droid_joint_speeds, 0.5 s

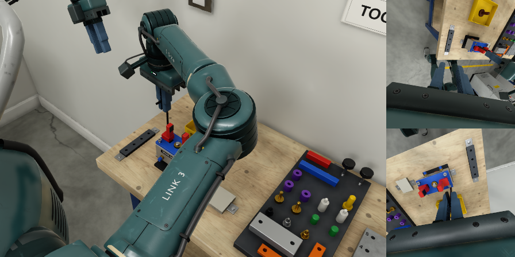R joints 103 -3 -95 63 -77 90 71, 494 73 191, 1 0 -100, 9 100 0, 4. L joints 109 55 -95 77 -56 97 -154, 491 287 268, -9 -43 -90, 1 -90 43, 25. Torso joints 398. Base. Camera 57 -368 707, 56 45 -69, 64 -77 2

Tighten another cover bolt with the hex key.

[-0.07, 0.05, 0.12, 0.13, -0.10, 0.05, -2.00, 1.00, 0.00, 0.00, 0.00, 0.00, 0.00, 0.00, 0.00, 0.78, 0.000, 0.000, 0.000, 0.000]
